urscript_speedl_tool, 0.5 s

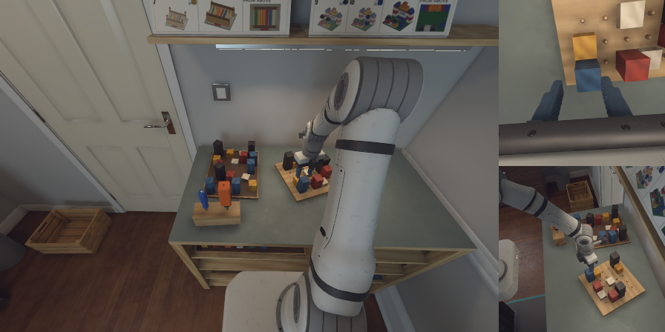R 238 617 547, 0 100 0, 95 0 31, 47. Base. Camera 755, 0 72 69, 100 0 0

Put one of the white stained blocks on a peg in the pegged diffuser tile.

speedl(in_tool([0.124, -0.186, -0.041, 0.01, 0.01, 0.61]), a=5)
rq_move(146)
set_base([0.000, 0.000, 0.000])
